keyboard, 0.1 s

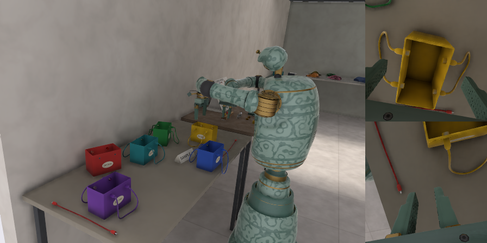R 321 526 1761, -9 99 -15, -88 -1 48, 26. L 147 518 1716, 0 100 -1, 49 1 87, 110. Base. Camera 688, 2 31 95, 100 -6 0

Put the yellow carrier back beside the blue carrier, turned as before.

L> d2 f1 s1
